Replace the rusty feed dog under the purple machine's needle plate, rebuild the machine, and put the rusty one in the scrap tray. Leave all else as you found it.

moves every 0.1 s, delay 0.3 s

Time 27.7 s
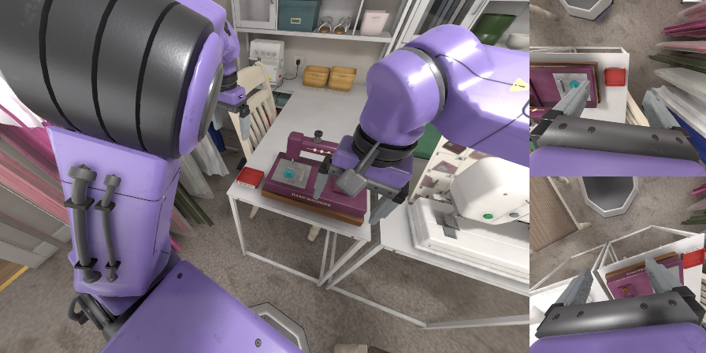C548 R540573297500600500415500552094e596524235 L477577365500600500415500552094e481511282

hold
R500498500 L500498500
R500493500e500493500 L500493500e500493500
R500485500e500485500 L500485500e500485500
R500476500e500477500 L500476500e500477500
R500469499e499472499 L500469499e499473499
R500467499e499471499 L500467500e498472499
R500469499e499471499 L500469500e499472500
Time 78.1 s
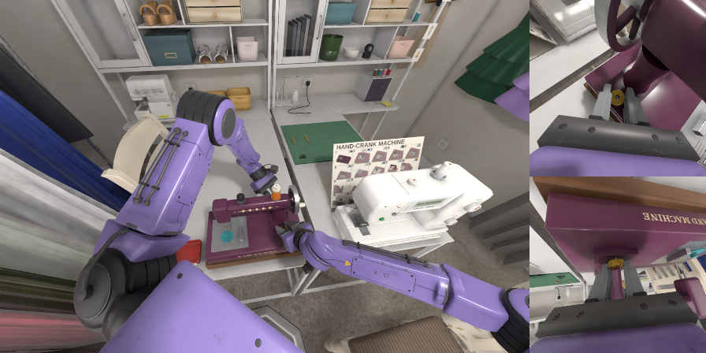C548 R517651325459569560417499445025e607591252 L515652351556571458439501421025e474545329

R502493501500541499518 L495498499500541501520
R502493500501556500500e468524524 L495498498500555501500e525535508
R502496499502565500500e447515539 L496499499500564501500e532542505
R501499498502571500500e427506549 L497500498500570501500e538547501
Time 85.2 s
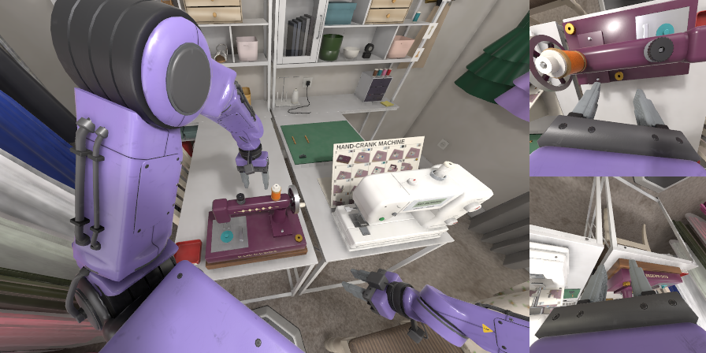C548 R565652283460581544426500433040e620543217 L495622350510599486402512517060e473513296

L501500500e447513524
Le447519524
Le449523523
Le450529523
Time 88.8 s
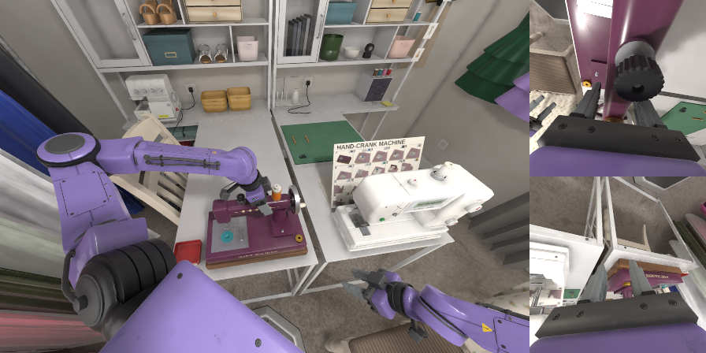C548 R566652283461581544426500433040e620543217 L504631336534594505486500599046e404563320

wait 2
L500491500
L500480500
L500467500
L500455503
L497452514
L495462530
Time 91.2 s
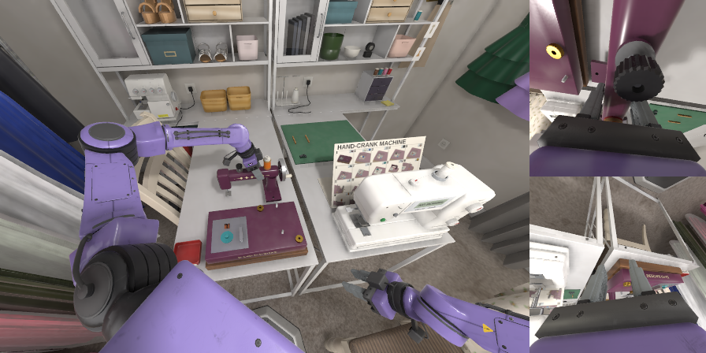C548 R566652282461581543426500433040e620542216 L497643381534594505486500599046e417563328

L500503497e501507502
L500504497500500500517e500505501
L500503498
hold
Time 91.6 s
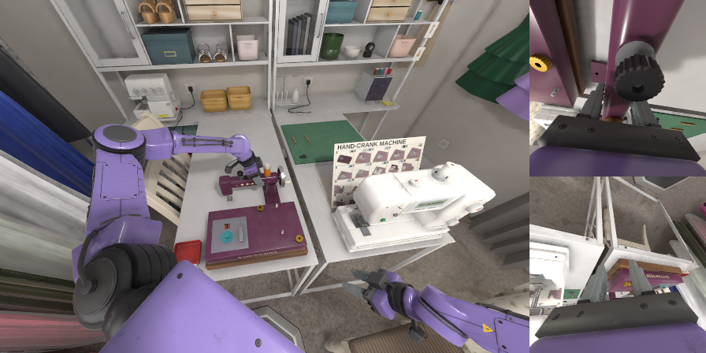C548 R566652282461581543426500433040e620542216 L497652381534594505486500599046e419565330

hold
hold
hold
hold
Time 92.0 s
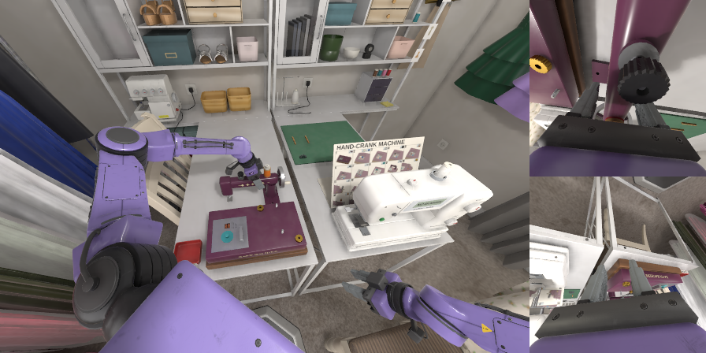C548 R566653283460581544426500433040e620543217 L497653382534594505486500599063e419567331

L500500499
hold
L500495500
L500486500
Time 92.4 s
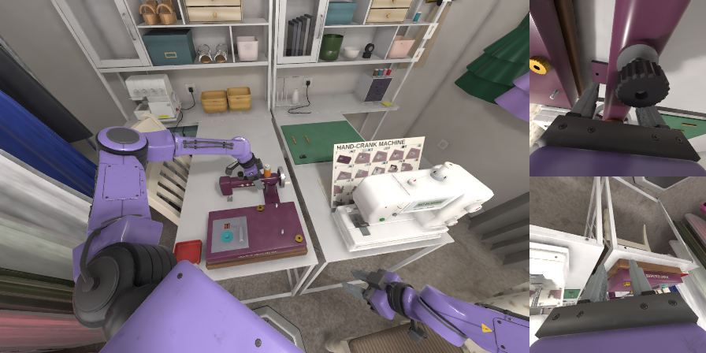C548 R566653283460581544426500433040e620543217 L497654382534594505486500599063e419567331

L500472499
L500461498500499500500
L498458492499494501495
L495464482497485502500
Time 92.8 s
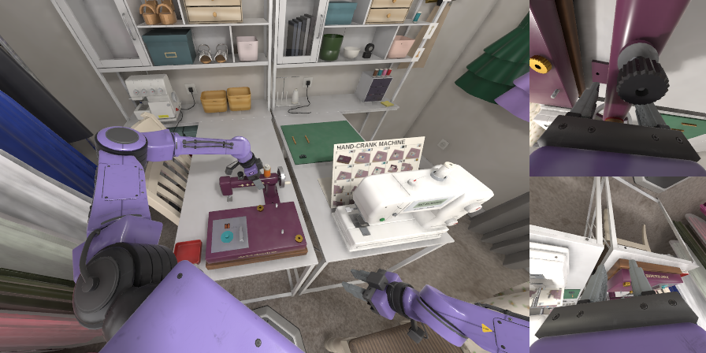C548 R566653283460581544426500433040e620543217 L497652382534594505486500599063e419566331

L491478471495477504496
L489493463494471505500e478498485
L487504459493468505495e481502487
L486510458493467505500
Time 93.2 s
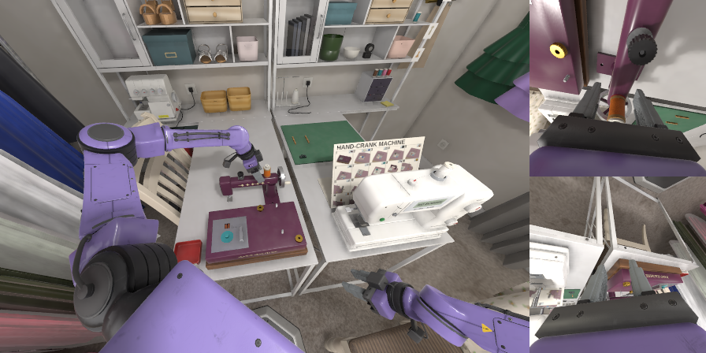C548 R566653283460581544426500433040e620543217 L496640380533594506480501598058e415562328

L487512457493466505495
L487513457493466505500
L487513456493466505496
L487512457492467505500
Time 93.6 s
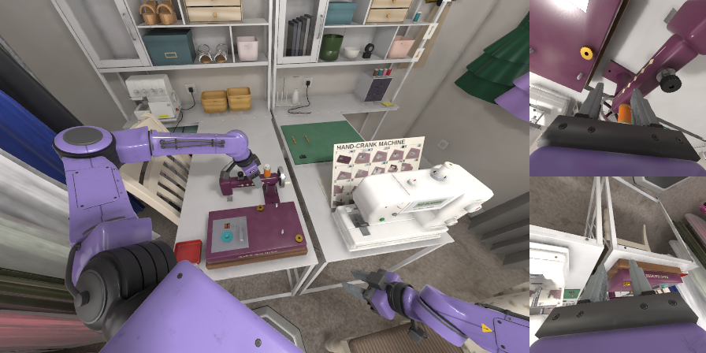C548 R566653283460581544426500433040e620543217 L493639367526596510448505585049e408562323

L486512456492467505495
L486512457492467506500e494503496
L487512456493466506495
L487512456493466506500
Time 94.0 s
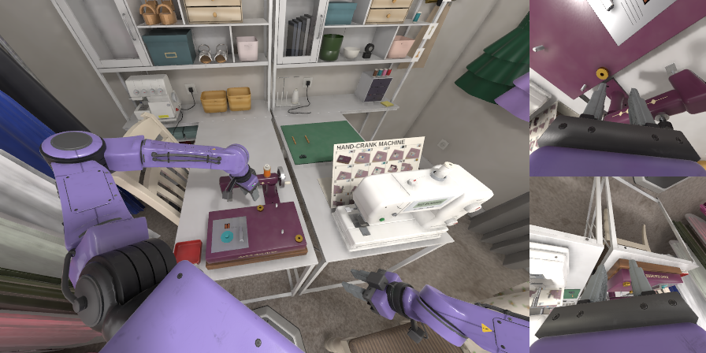C548 R566653283460581544426500433040e620543217 L488643353517598510420507559040e404563320

L487511457493467505496
L488511458493468505500
L489509463494472504500
L492507471495479503500
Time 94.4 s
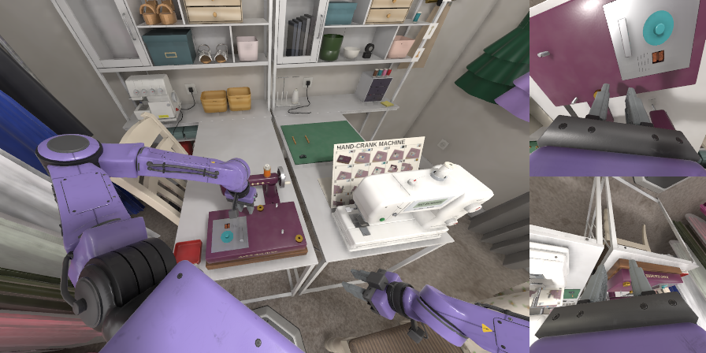C548 R566653283460581544426500433040e620543217 L484647339507600507403505524030e403563319

L495504482497486502500
Le499502500
hold
hold
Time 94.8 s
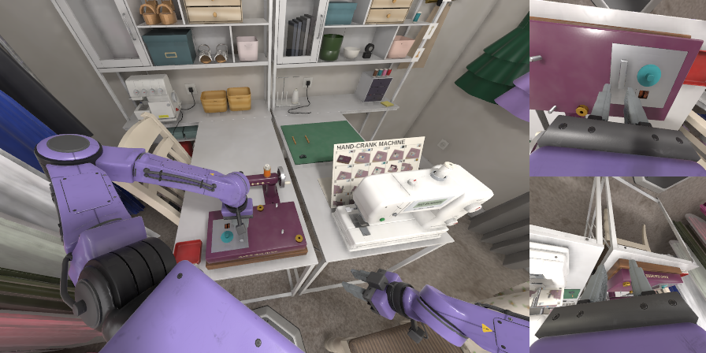C548 R566653283460581544426500433040e620543217 L480650326501600502400501491026e402563319

L500500500
hold
hold
hold
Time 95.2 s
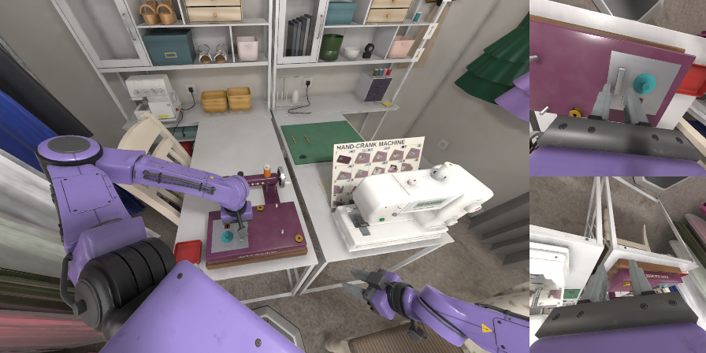C548 R566653283460581544426500433040e620543217 L480651324500600500401500485026e402564319

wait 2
L500508500
L499516499
L499521499
L499520500
L500514500
hold
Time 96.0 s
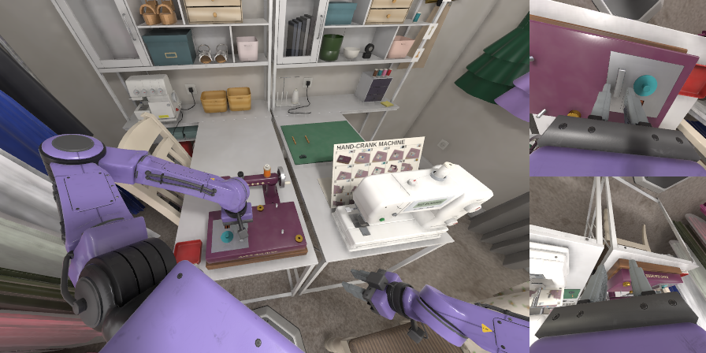C548 R566653283461581544426500433040e620543217 L479654324500600500401500485026e403564320

hold
hold
L500500500500500500474
hold
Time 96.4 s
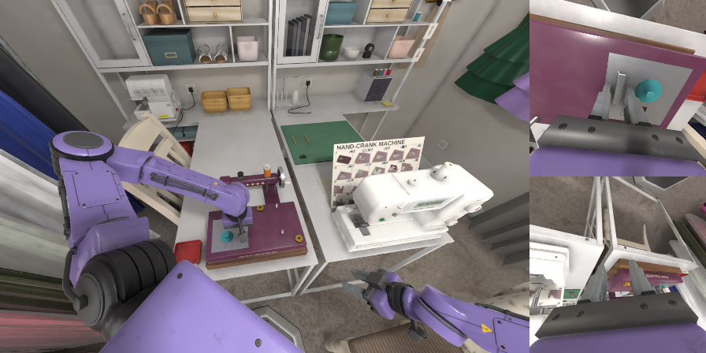C548 R566653283461581544426500433040e620543217 L479658324500600500401500485026e406563322

hold
hold
hold
hold
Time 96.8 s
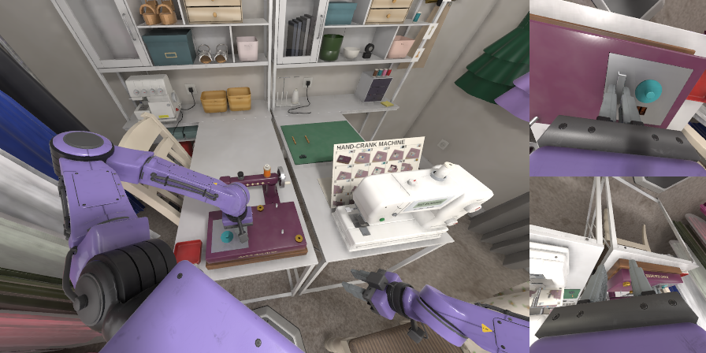C548 R566653283460581544426500433040e620543217 L479658324500600500401500485011e406563322

L500493500
L501487500
L507483501
L513486502
L521490503
L525495503
L528497503e534485518
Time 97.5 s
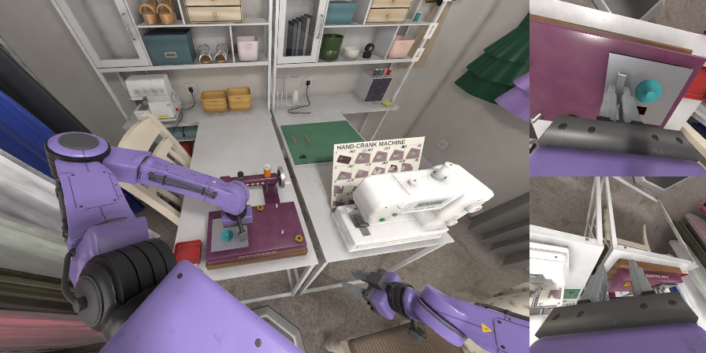C548 R566653283460581544426500433040e620543217 L480656324500600500401500485011e405563320

L528499503e534489517
L527499503e533491514
L527499503
L527499504
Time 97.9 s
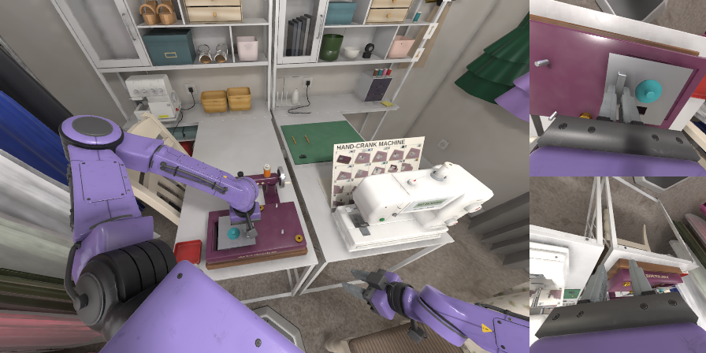C548 R566653283461581544426500433040e620543217 L487653325500600500401500485011e414556326

L528499503
L528499503
L527499503
L525502503
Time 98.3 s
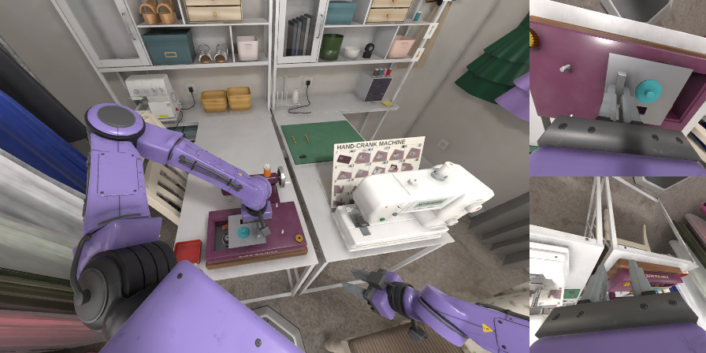C548 R566652283461581544426500433040e620543217 L496653326500600500401500485011e426553331

L521505502
L514509501e516507506
L507510501e509508505
Le503507503
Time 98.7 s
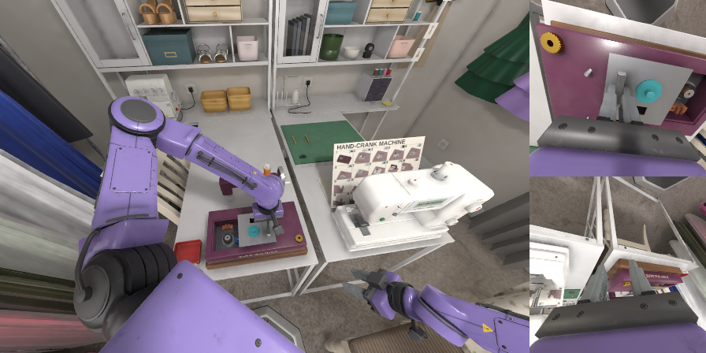C548 R566652283461581544426500433040e620543217 L505653327500600500401500485011e436551333

L499505500500501500513
hold
hold
L500500500
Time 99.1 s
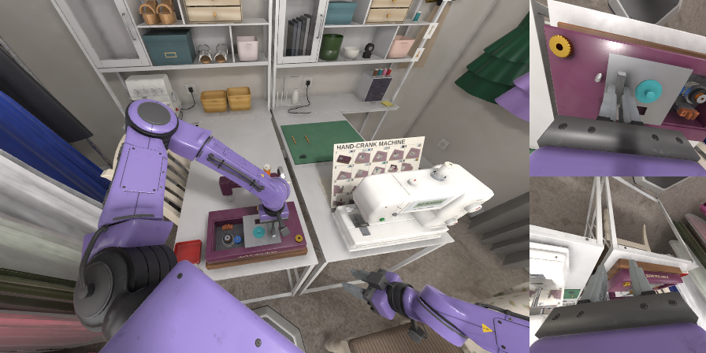C548 R566653283460581544426500433040e620543217 L509657328500600500401500485011e440554335

hold
hold
L500492500
L499484500500499500503
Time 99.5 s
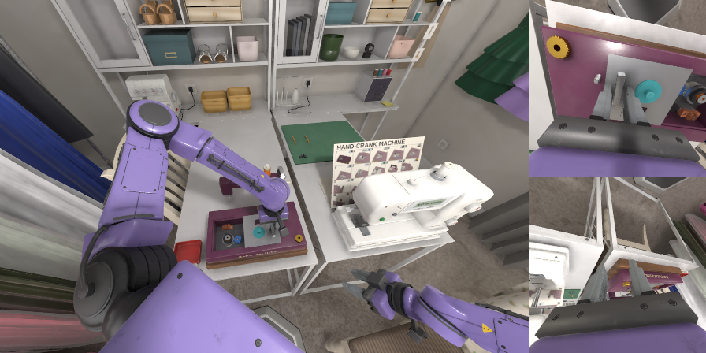C548 R566653283460581544426500433040e620543217 L508657328500600500401500486024e440554335

L496476500499499500500
L488476500498500500506
L470484501495500499500
L452495502492500499507e438516484
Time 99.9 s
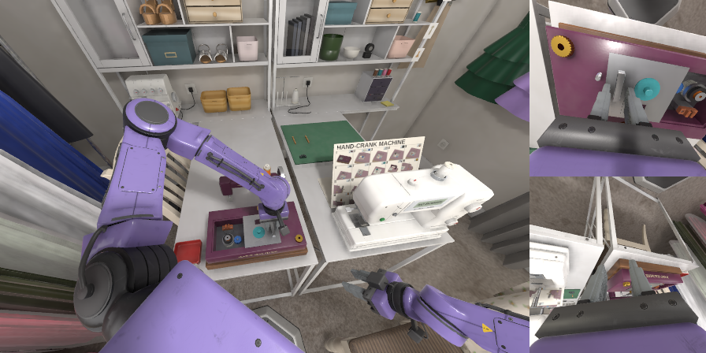C548 R566653283460581544426500433040e620543217 L508655328500600500401500486027e440553335

L438503503489499499500e424529477
L433507502488499499507e422539469
L433508502488500499500e424546460
L437508501489500499504
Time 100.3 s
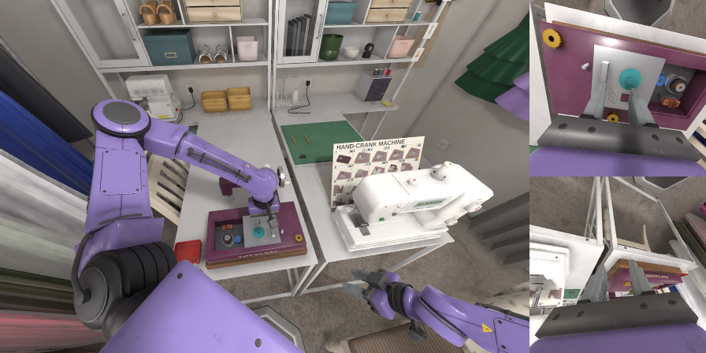C548 R565653283460581544426500433040e619543217 L498649329501600495401500486040e428552331

L445507500490500499500
L454506499491500500500
L466505499
L476503500496500501500
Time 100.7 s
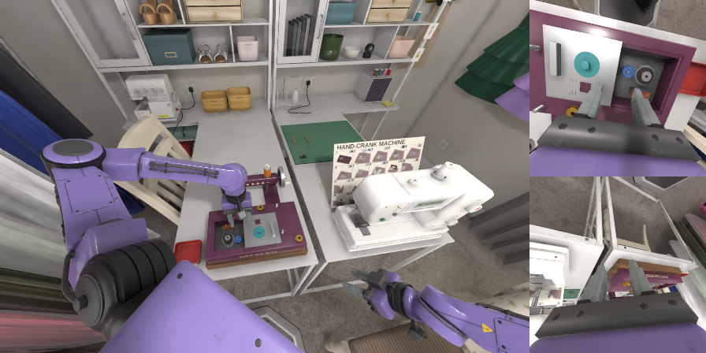C548 R566652283460581544426500433040e620543217 L477652329504598482401501485051e402566319

hold
L493501500
hold
hold
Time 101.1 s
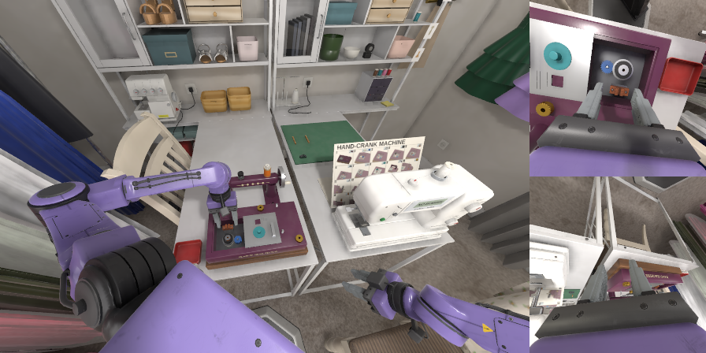C548 R566652283461581544426500433040e620543217 L466653329505597475401501485051e391585305

hold
hold
hold
hold
hold
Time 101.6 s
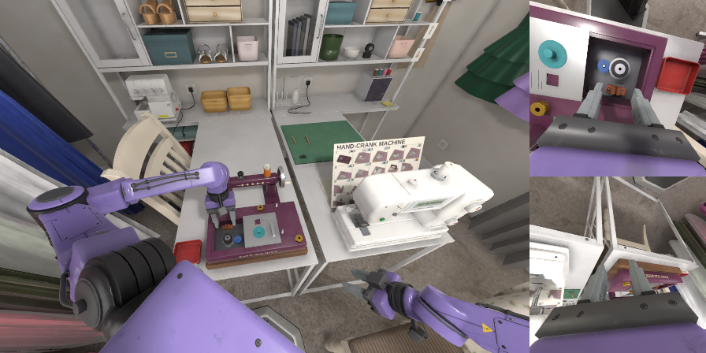C548 R566652283460581544426500433040e620543217 L465653329504597474401500485051e390587304

L501509500500501500500
L502519500
L502525500
L501524500500501500500
L500516501
hold
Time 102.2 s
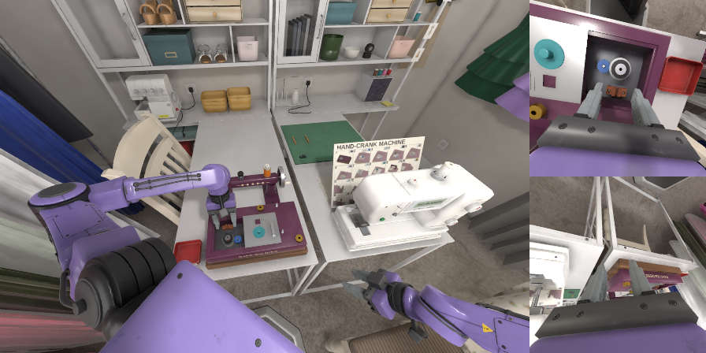C548 R566652283461581544426500433040e620543217 L465657329504597474401500485051e391585305

hold
hold
L500500499500500500460
L500500500500500500460
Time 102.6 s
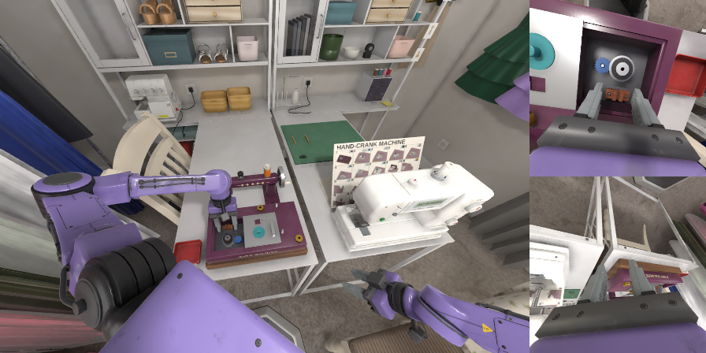C548 R566652283460581544426500433040e620543217 L465662329503597474401500486051e393581309

L500500500500500500460
L500500500500500500490
L500500500500500500490
L500500500500500500490
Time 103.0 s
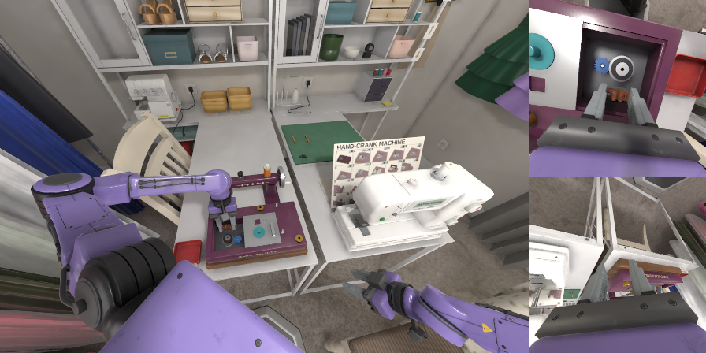C548 R566652283460581544426500433040e620543217 L465662329503597474401500486039e393581309

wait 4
L500492500
L500483499
L499473499
L495470496
L478478489
L460488480
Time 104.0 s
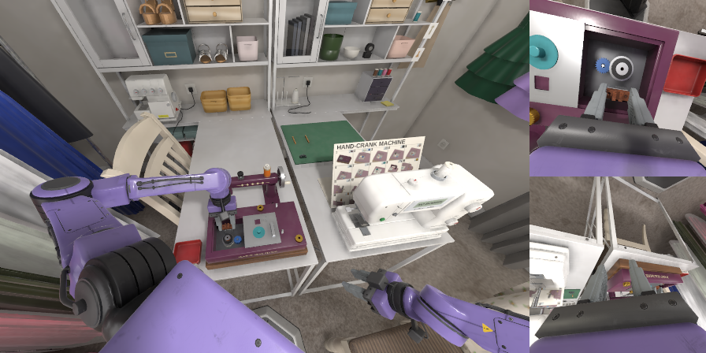C548 R566652283460581544426500433040e620543217 L465659329504597474401500486039e392583307

L444499474
L436504471
L435507470
L437509470e497505419
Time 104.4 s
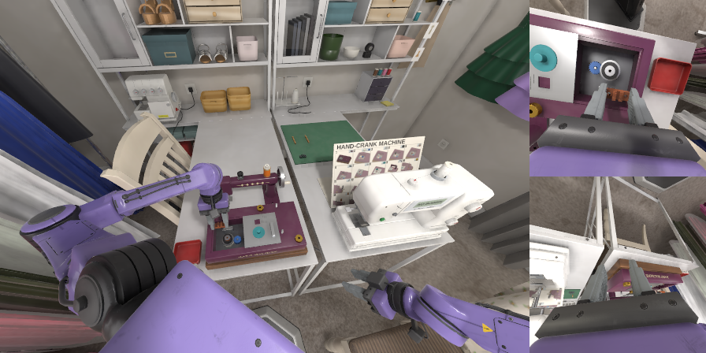C548 R566652283460581544426500433040e619543217 L458652325505597474401501486039e387594295

L444516472e500495431
L452524477e501489446
L468533484e500488470
L482538492e497488490
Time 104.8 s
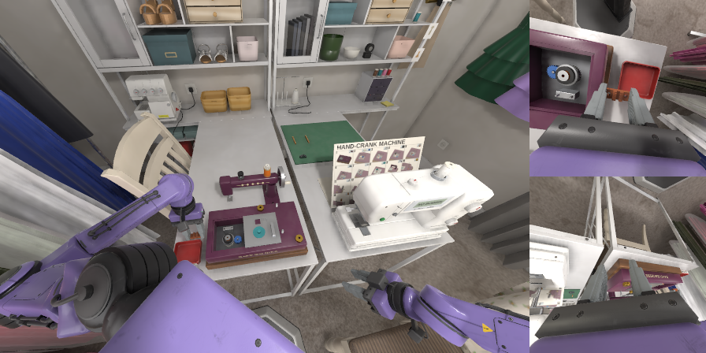C548 R566652283460581544426500433040e620543217 L438654316505597475401501486039e384603267

L493535497e495488504
L498528500e495489509
L500516500e496492505
L500507500e498496503
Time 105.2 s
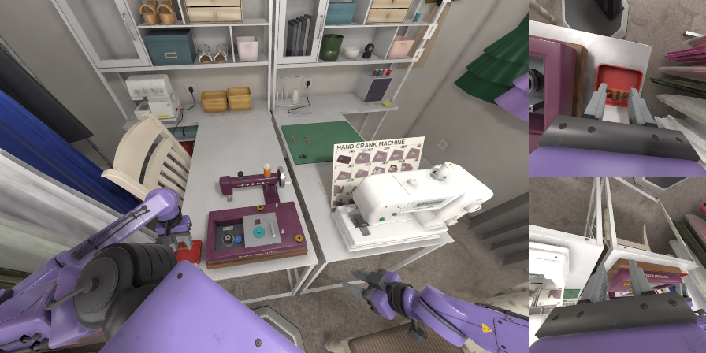C548 R566652283461581544426500433040e620543217 L427665311503596474401500486039e384599254

hold
hold
hold
hold
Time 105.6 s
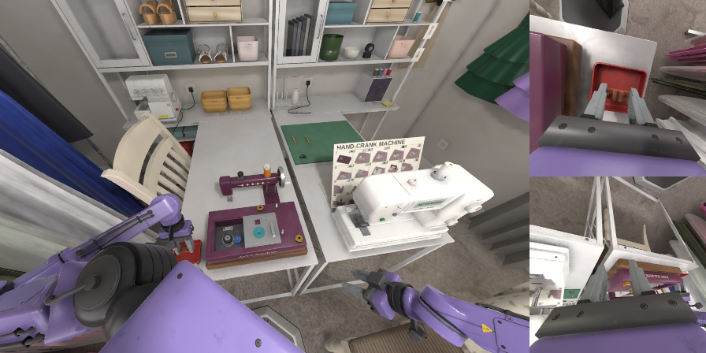C548 R566652283460581544426500433040e620543217 L427670311503597474401500486039e383596256

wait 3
L500509499e499498503
L500517499e497494507
L500522499e496493510
L500520499e497494509
L500513500e498497506
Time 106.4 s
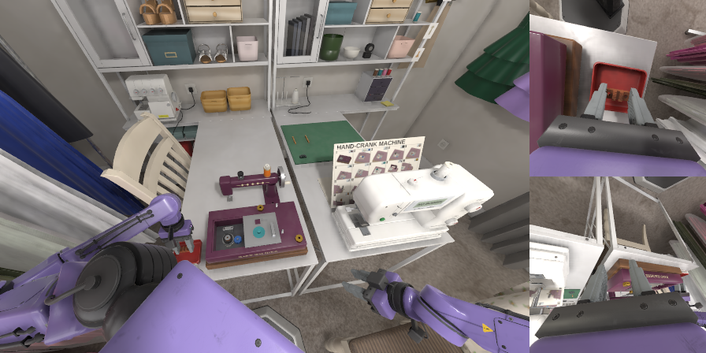C548 R566652283460581544426500433040e620543217 L427671311503597474401500486039e383596256

L500506500501499499510e500498503
L500502500501499500507e500499500
hold
L500500500500500500500
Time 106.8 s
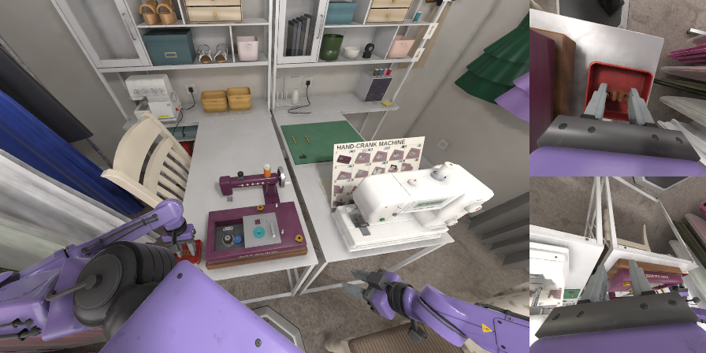C548 R566653283460581544426500433040e620543217 L427678311503596474401500486039e382595260

L500500500
hold
hold
L500491500
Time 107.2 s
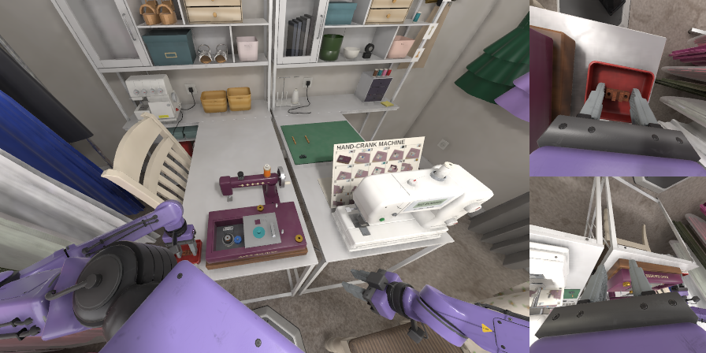C548 R566653283460581544426500433040e620543217 L427678311504597475401500485046e382594260

L500481500
L500463500e498488492
L500449500e497483489
L499439503501498500500e498480490
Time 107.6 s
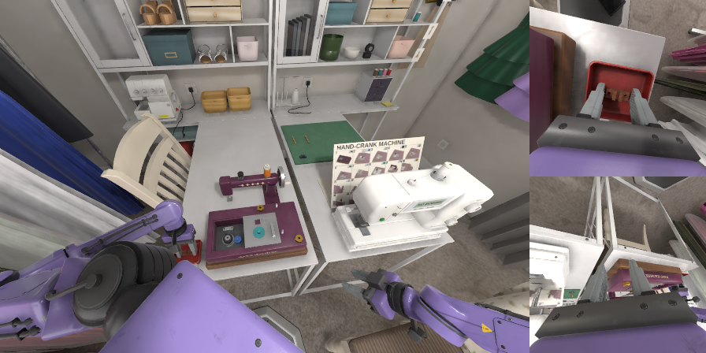C548 R566653283460581544426500433040e620543217 L427677311504597474401500485046e382594260

L498435508503495501503e498479491
L495435517505490502500e498479496
L492437526508485504500e497481498
L490441534511480505500e498483506
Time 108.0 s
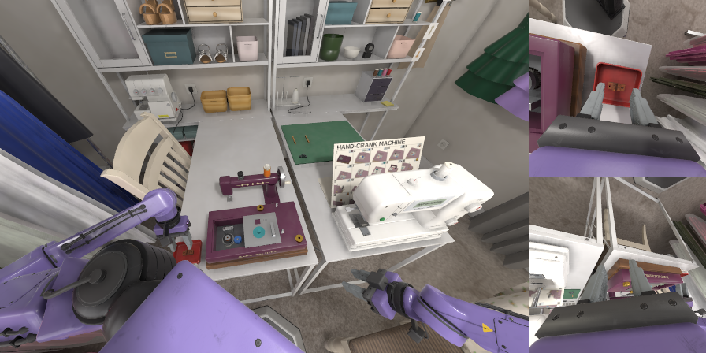C548 R566652283461581544426500433040e620543217 L427660312504597476401501484047e381589256

L489445539513477505504e498486509
L489452538512477505500e497487511
L490459533511480504500e498489511
L492471524508485503500e499492510
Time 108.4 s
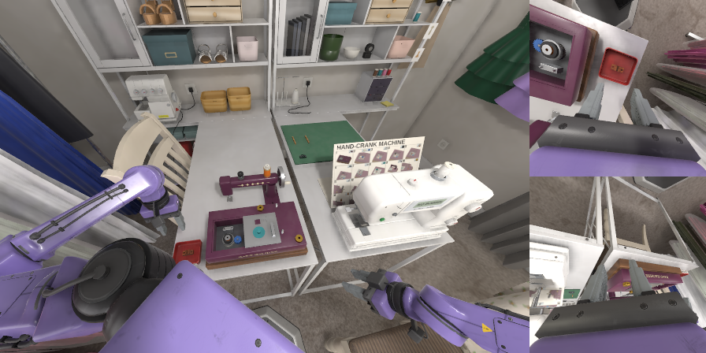C548 R566652283460581544426500433040e620543217 L424640320503599486405499468053e380583255

L495480517506490502500
L497490509
hold
hold
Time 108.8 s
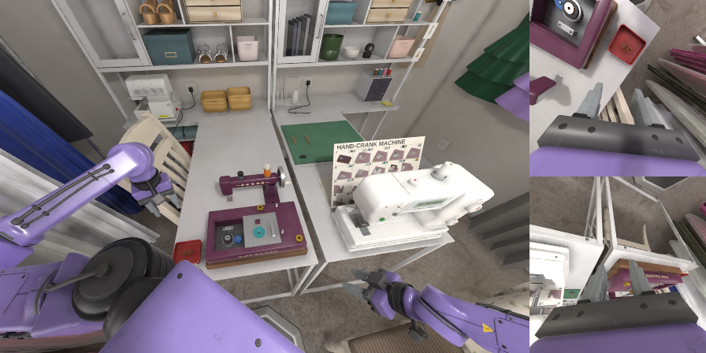C548 R566652283461581544426500433040e620543217 L421627330501600498415500448053e379579258

hold
B500500499
B500500490
B500500475
L501499501 B499500456
